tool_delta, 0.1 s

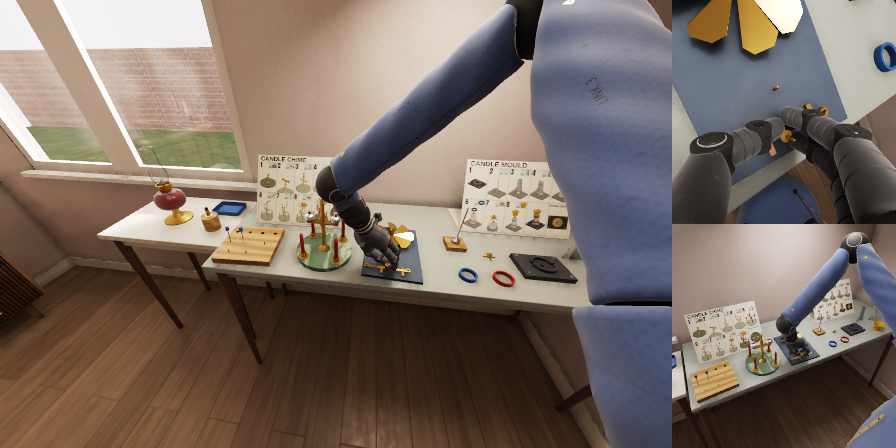R 169 528 543, 49 86 12, 73 -33 -59, 0, tips 0 -11 176, 15 5 176, -15 16 179. Base. Head -7 34. Camera 1375, 0 57 82, 100 0 0

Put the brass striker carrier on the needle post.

R500500500t500509496i500498499m500487495 B500500500
